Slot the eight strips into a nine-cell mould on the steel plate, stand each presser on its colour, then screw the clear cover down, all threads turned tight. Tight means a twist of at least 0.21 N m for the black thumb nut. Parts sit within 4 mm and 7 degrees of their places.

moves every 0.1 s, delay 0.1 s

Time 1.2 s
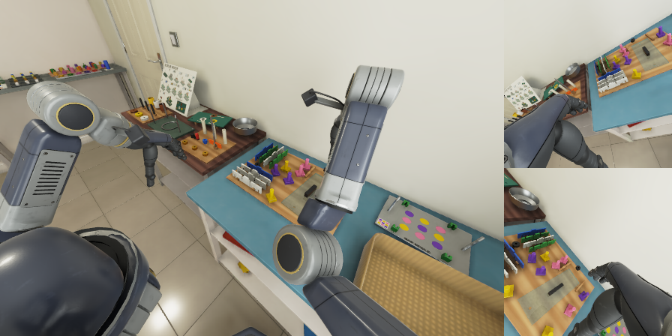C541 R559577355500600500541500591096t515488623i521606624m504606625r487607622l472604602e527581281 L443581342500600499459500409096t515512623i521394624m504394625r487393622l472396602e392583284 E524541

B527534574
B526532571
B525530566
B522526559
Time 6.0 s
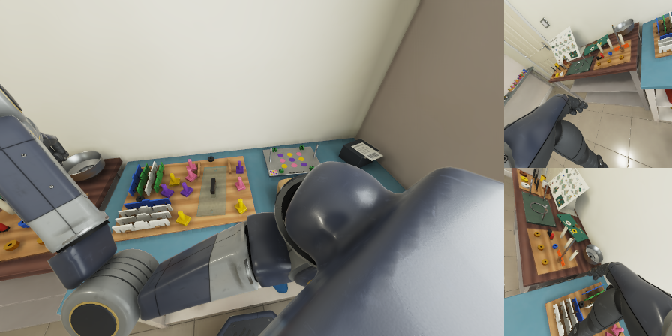C544 R391576316500600500421500562096t515488623i524605624m506606625r490540566l479539560e452580266 L376580201501600500579500438096t515512623i521394624m504394625r487393622l472396602e420582134 E448544

R495490508503496503500e498500514
R493487511505494505500e498501517
R491483514507493506500e499503522
R490480515508491506500e499501526
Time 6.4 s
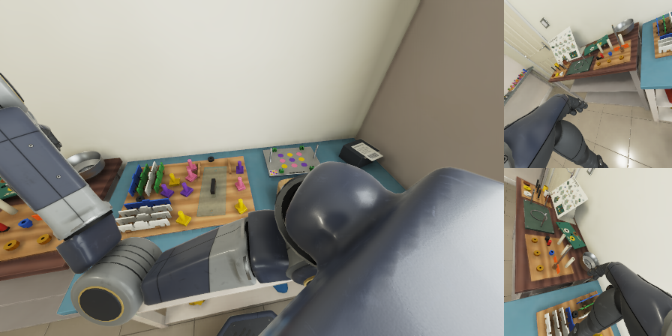C544 R388571321494600507417492556096t515488623i524605624m506606625r490540566l479539560e451580271 L376580201501600500579500438096t515512623i521394624m504394625r487393622l472396602e420582134 E448544

R489479516509490506500e501503530
R489479518511489507500e502503535
R489482519512487506500e505504539
R490485518512486504500e507502541
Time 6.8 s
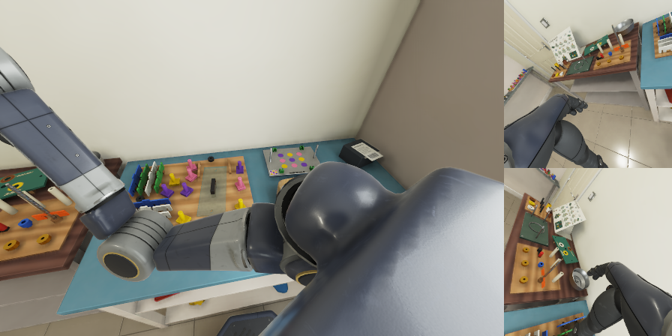C544 R382562329484597520411477539096t515488623i524605624m506606625r490540566l479539560e451580284 L376580201501600500579500438096t515512623i521394624m504394625r487393622l472396602e420582134 E448544

R491489518512485503500e511503543
R492494519512485502500e514502545
R495502520511485500500e518502545
R498509521509485498500e522501545
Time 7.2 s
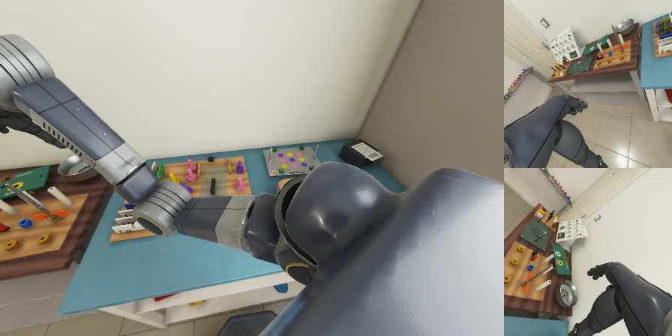C544 R377558337475591533406470513096t515488623i524605624m506606625r490540566l479539560e456581303 L376580201501600500579500438096t515512623i521394624m504394625r487393622l472396602e420582134 E448544

R501516522507486497500e525500544
R504523524506487496500e529502542
R508529525503488495500e531501539
R513533526501489494500e534500536
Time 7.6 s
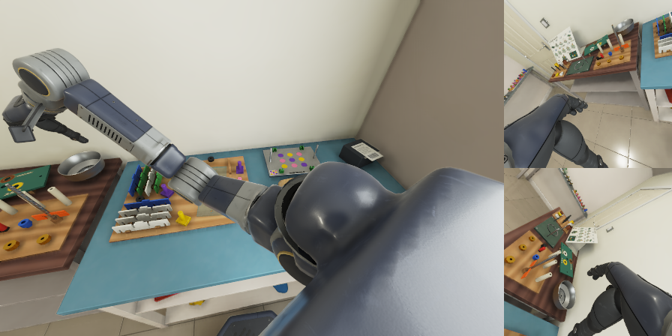C544 R377567347474589538404475490096t515488623i524605624m506606625r490540566l479539560e467581322 L376580201501600500579500438096t515512623i521394624m504394625r487393622l472396602e420582134 E448544

R517536527499491495500e535501532
R521537528496493495500e535500528
R523537527495495495500e534499524
R525535526494497496500e533498521
